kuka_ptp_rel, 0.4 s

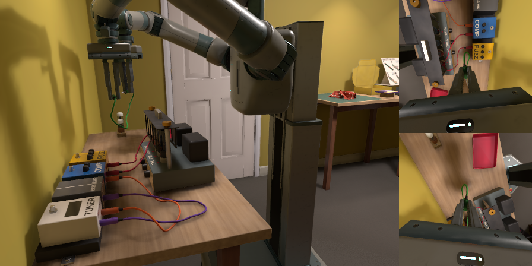R joints 117 23 -102 102 114 -84 8, 552 -60 264, -1 0 -100, -92 38 1, 12. L joints 123 28 -112 102 117 -80 -10, 578 122 265, 0 0 -100, 97 25 0, 13. Torso joints 653. Base. Camera 415 1064 377, -12 -96 -26, -99 13 -3

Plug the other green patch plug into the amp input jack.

R: PTP_REL {A1 -1.72, A2 -10.55, A3 -4.28, A4 -5.93, A5 0.32, A6 6.14, A7 27.07}
R: GRIP(0.0)
L: PTP_REL {A1 3.07, A2 10.53, A3 -9.45, A4 7.43, A5 -3.39, A6 4.68, A7 29.09}
L: GRIP(0.3)
SET_torso({t1 1.1})
